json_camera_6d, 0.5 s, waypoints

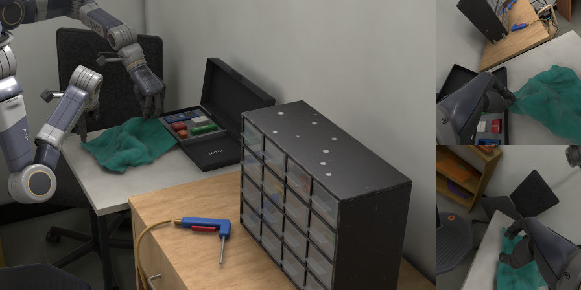R -382 -31 2011, 1 88 48, -29 -46 84, 39, tips 15 20 124, 23 74 126, 6 74 125, -10 40 66, -22 39 60. L -204 -88 2071, 1 88 48, -71 -33 62, 0, tips 12 -45 124, 23 -46 124, 6 -59 124, -10 -42 60, -22 -40 55. Base. Camera 996, 0 -88 -48
{"right": {"position": [-0.382, -0.031, 2.011], "rotation": [-0.957, 0.145, -0.252, -0.291, -0.459, 0.840], "gripper": 0.039, "thumb": [0.015, 0.020, 0.124], "index": [0.023, 0.074, 0.126], "middle": [0.006, 0.074, 0.125], "ring": [-0.010, 0.040, 0.066], "little": [-0.022, 0.039, 0.060]}, "left": {"position": [-0.204, -0.088, 2.071], "rotation": [-0.703, 0.342, -0.623, -0.711, -0.332, 0.620], "gripper": 0.000, "thumb": [0.012, -0.045, 0.124], "index": [0.023, -0.046, 0.124], "middle": [0.006, -0.059, 0.124], "ring": [-0.010, -0.042, 0.060], "little": [-0.022, -0.040, 0.055]}, "base": [0.000, 0.000, 0.000]}

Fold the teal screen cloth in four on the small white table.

{"right": {"position": [-0.367, -0.007, 1.968], "rotation": [-0.959, 0.142, -0.245, -0.283, -0.459, 0.842], "gripper": 0.040, "thumb": [0.015, 0.020, 0.124], "index": [0.023, 0.075, 0.125], "middle": [0.006, 0.074, 0.125], "ring": [-0.010, 0.040, 0.066], "little": [-0.021, 0.039, 0.060]}, "left": {"position": [-0.203, -0.088, 2.071], "rotation": [-0.701, 0.343, -0.625, -0.713, -0.331, 0.618], "gripper": 0.000, "thumb": [0.015, -0.048, 0.122], "index": [0.023, -0.045, 0.124], "middle": [0.006, -0.058, 0.124], "ring": [-0.010, -0.042, 0.060], "little": [-0.021, -0.040, 0.055]}, "base": [0.000, 0.000, 0.000]}
